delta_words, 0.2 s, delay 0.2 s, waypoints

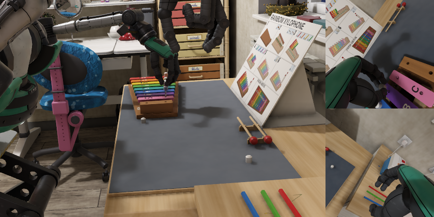R 40 104 680, 0 100 0, 100 0 4, 36, tips 15 21 124, 24 73 125, 6 72 125, -10 40 66, -21 39 60. L -9 310 1291, 1 100 0, -90 1 43, 6, tips 16 -37 123, 24 -57 125, 7 -59 124, -10 -43 56, -22 -41 51. Camera 403, -2 29 96, 100 5 0

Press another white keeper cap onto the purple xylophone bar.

R right 1 tipaway 0t500501500i500499500m500500500r500500500l501500499 L left 2 down 11 away 5 cw 1 close 6t501492497i499504498m499504499r500500500l501500501
